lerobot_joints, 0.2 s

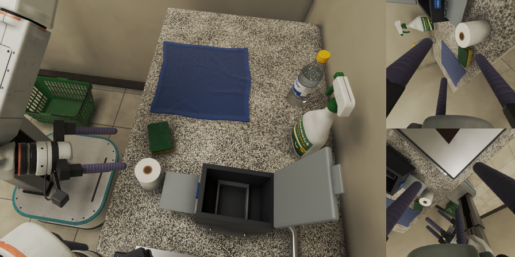R joints 157 15 -4 92 145 75 156, 608 -369 201, 0 0 -100, 0 -100 0, 116. L joints 117 -15 69 101 -61 -130 103, 520 -134 117, 77 38 -51, -39 -35 -85, 98. Torso joints 760. Camera 733 -330 677, -6 46 -88, 99 15 1
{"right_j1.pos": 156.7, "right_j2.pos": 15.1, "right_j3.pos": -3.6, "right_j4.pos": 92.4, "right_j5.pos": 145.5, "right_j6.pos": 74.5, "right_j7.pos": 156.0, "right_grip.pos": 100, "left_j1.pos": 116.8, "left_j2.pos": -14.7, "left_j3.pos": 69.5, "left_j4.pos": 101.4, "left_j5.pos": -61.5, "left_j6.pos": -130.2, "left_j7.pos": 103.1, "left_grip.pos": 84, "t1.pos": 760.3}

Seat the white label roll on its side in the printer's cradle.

{"right_j1.pos": 156.7, "right_j2.pos": 15.1, "right_j3.pos": -3.6, "right_j4.pos": 92.4, "right_j5.pos": 145.4, "right_j6.pos": 74.6, "right_j7.pos": 155.9, "right_grip.pos": 100, "left_j1.pos": 113.9, "left_j2.pos": -17.0, "left_j3.pos": 67.3, "left_j4.pos": 101.7, "left_j5.pos": -66.6, "left_j6.pos": -134.7, "left_j7.pos": 102.0, "left_grip.pos": 81, "t1.pos": 759.5}
